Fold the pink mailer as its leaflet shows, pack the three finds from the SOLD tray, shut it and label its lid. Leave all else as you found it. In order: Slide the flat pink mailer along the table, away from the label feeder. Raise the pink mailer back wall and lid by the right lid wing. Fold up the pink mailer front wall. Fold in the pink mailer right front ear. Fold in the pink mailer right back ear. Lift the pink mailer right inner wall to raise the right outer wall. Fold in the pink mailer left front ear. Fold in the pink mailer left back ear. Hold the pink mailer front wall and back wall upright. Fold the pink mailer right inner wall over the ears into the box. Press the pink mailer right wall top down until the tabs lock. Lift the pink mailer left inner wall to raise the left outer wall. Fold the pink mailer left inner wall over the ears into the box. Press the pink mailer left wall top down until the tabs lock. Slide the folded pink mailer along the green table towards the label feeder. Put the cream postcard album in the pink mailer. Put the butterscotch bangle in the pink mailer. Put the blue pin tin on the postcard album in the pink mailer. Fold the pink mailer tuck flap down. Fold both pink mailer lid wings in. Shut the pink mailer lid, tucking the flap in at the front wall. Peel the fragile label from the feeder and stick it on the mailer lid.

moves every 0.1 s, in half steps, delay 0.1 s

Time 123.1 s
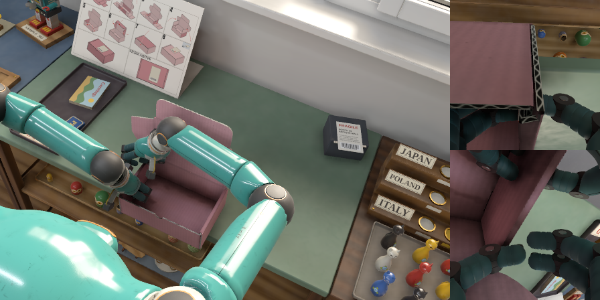C549 R468750445462588530408465484000t500493626i512510630m488510631e542690375 L466763430518591536410500544004t500512629i512490629m488491630e388697438

R498524496t500494506
Rt500493507
R497522495t500491508
Rt500490509 Lt500489493i500508496m500509495
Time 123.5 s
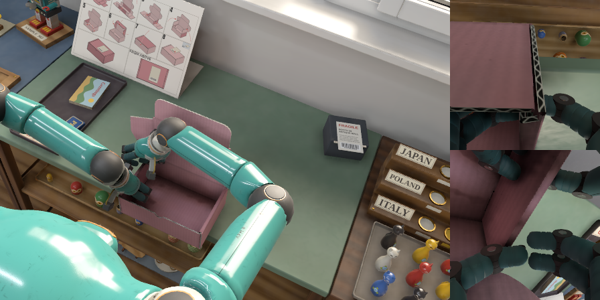C549 R468750445462588530407465484000t500494625i512510630m488510631e542690375 L466763430518591536410500544004t500512629i512490629m488491630e387697438

Rt500489509 L500502500t500491495i500506497m500507496
Rt500489509 L500504500t500493496i500505498m500506497
Rt500488509 L500506500t500494496i500504498m500505497
Rt500488509 L500508500t500495497
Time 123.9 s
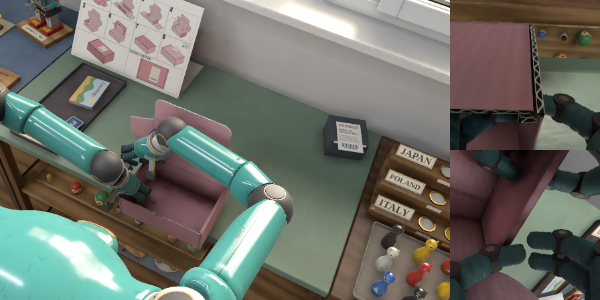C549 R468750445462588530407466484001t500492627i512510630m488510631e542690375 L465763430518591536410500544005t500512629i512490629m488491630e387697438

Rt500488509 Lt500495498i500503499m500504498
Rt500488509 Lt500496499
Rt500488509
Rt500488508
R501522498t500483508i500504501m500504500 Lt500495498
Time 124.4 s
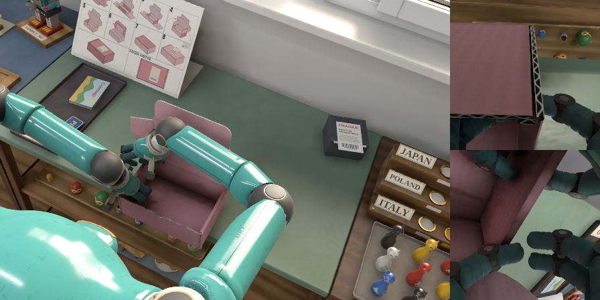C549 R468750445462588530407466484003t500490629i512510630m488510631e541690375 L466763430518591536410500544005t500512628i512490630m488490630e387697438

R500498500t500475506i500510500m500510500 Lt500492496i500506496m500507496
R501472498496500502500t500474506m500509500 Lt500491496i500507496
R519458489492502497500t500477503 Lm500508496
R542456472489508489500t500491500e525452491 L499504502
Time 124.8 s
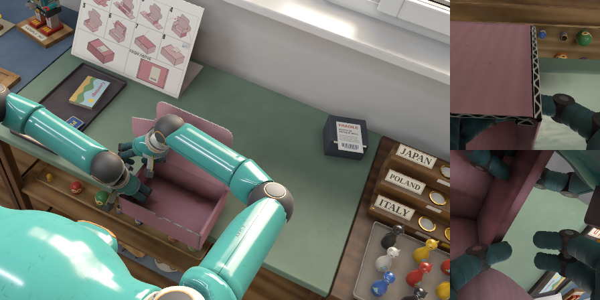C549 R467747444462588529407465484026t500474634i512517630m488517631e542689376 L466764430518591536410501544004t500511628i512490629m488490630e388697438

R558466452484512482500t500509496e530446485 L505504519
R573478440480516477500t500514495 L513504541
R580484438477518474500t500513496 L517504552500502500500
R583488440477518474500t500495499i500511501m500511500 L517506552
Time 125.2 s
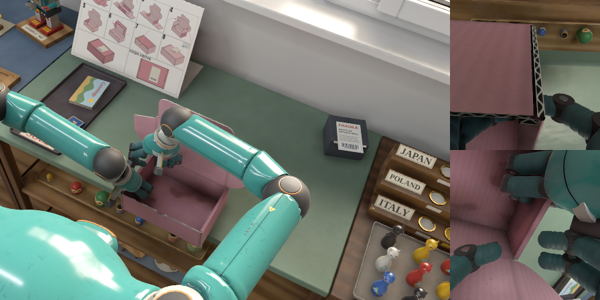C549 R479739435476595522403476496031t500472632i512520630m488520631e548678372 L467763434518591536410500544004t500511628i512490629m488490630e388696438

R586488453484518482500t500488505i500520511m500520510 L516506551
R587494467492516491500t500481513i500526516m500526516 L516506551
R590498477500516497500t500476513i500527513m500527513e551486448 L517506552500502500500e510490503
R590498482503518500500t500472509i500527506m500527506e551486441 L517506552
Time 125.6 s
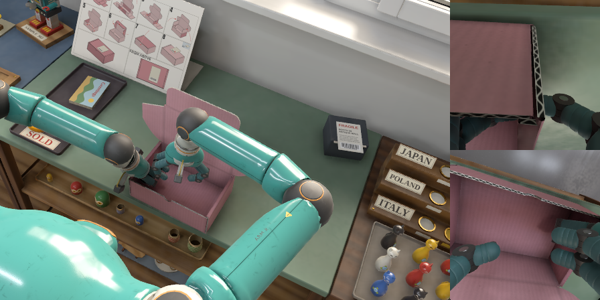C549 R498737424491599513401489511056t500465636i512538640m488538640e556673365 L471763444519591536411500545004t500511628i512490629m488490630e389694439

R591496485503518500500t500470504i500526502m500526502e547490440 L516506551
R592498484502516501500t500478501i500516501m500516501e543492439 L514506547
R590498482502516501500i500510500m500510500 L509506530
R592498484503516500500t500495499m500504499
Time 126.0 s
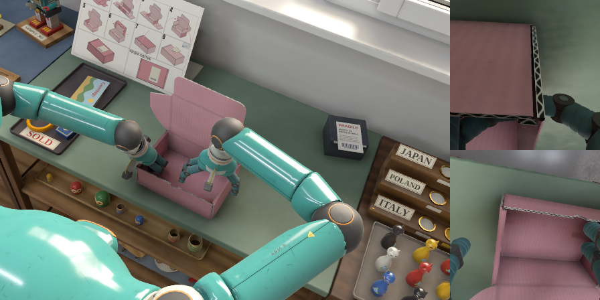C549 R518736420492598516404489524123t500430646i512570647m488570647e567670352 L475763455519591536411501546004t500511628i512490629m488490630e391692439

R591498485504516501500t500498500 L500506503
R591498485504516501500i500501500
R592498484503518500500
R585498486503516500500
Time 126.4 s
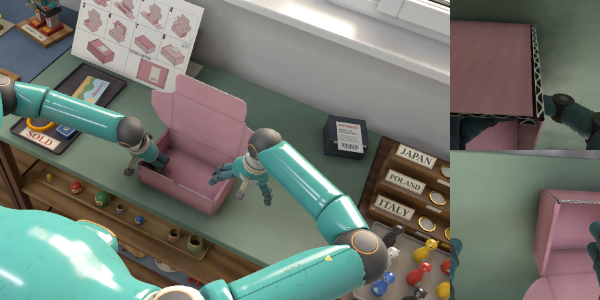C549 R538735416494598520407487535126t500425645i512574647m488574646e574669338 L475763456519591536411501546004t500511628i512490629m488490630e391692439

R550498491503510500500
R517500498
hold
Lt500492497m500509495
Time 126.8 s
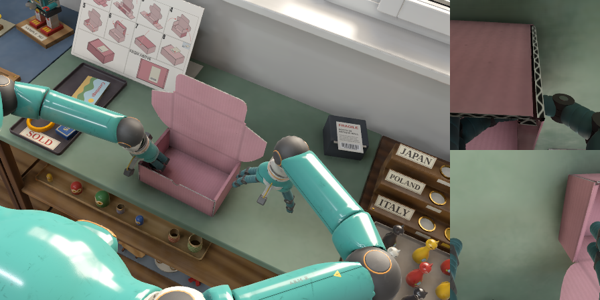C549 R550735413496597522410486542126t500425646i512574647m488574646e576668331 L475763456519591536411501546004t500511628i512490629m488490630e391692439

hold
hold
B504500500
B516500500
B532500500
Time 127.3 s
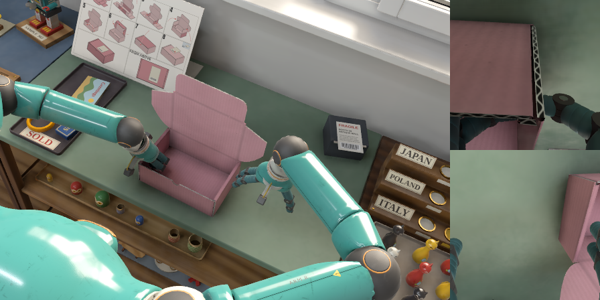C549 R550734414496597522410487542126t500425646i512574647m488574646e577668333 L476763457519591536411500546004t500511629i512490629m488490630e393692442

B545501500
B552501500
B551501500
B541500500
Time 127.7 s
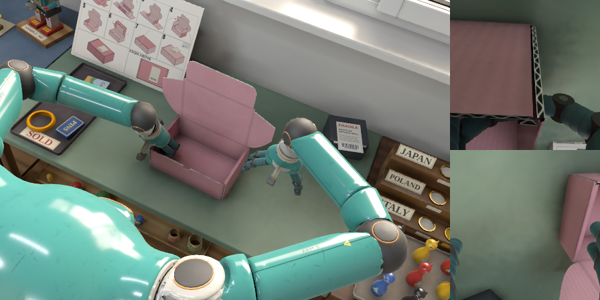C549 R559735433496597522410487542126t500425646i512574647m488574646e586668352 L485763475519591536411501546004t500511629i512490629m488490630e402692461

B526500500
B510500500
hold
hold
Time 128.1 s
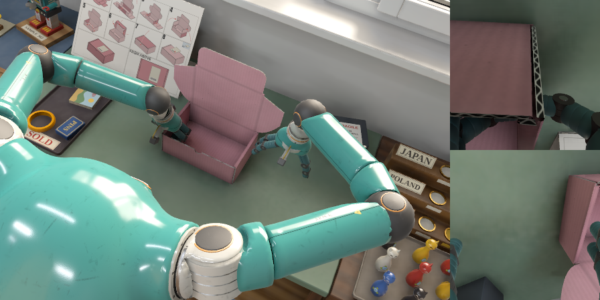C549 R563735442495598521410487542126t500425646i512574647m488574646e590669359 L489763485519591536411501546004t500511628i512490629m488490630e405692467

hold
hold
hold
hold
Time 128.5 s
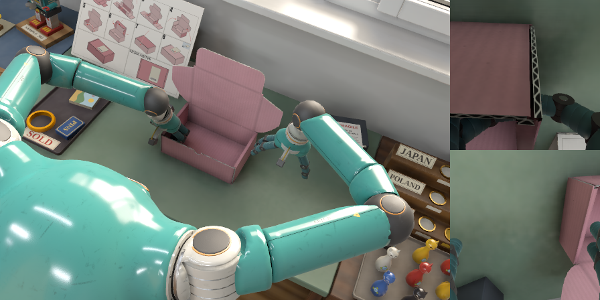C549 R563735441496597522410487542126t500425646i512574647m488574646e589668358 L488763484519591536411501546004t500511629i512490629m488490630e404692467

L500500500
hold
Lt500494497i500506497m500507496
Lt500498499i500502499m500503499
Lt500501500i500499500m500499500
Lt500502500i500498500m500498500
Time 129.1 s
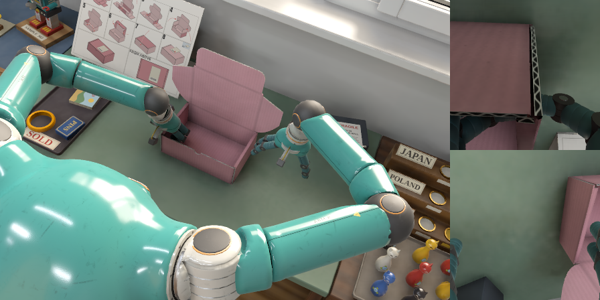C549 R563735441496597522410487542126t500425646i512574647m488574646e589668358 L488763484519591536411500546006t500512629i512489630m488490631e405692467

Lt500503500i500497500m500497500
Lt500504501i500496500m500496500
Lt500509501i500490500m500490500
Li500493501m500492500
Lt500505500
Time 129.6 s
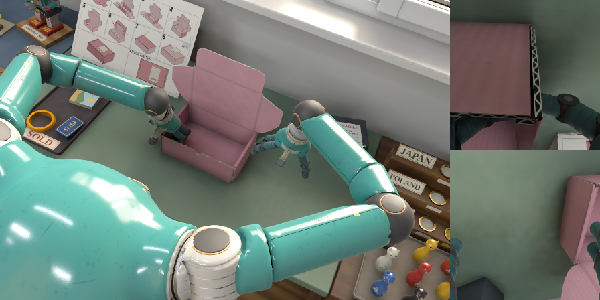C549 R563735441496597522410487542126t500425646i512574647m488574646e589668358 L488763484519591536411500546016t500517630i512484630m488485631e405692467

hold
hold
hold
L502496501499500502500
L502476507487498507500
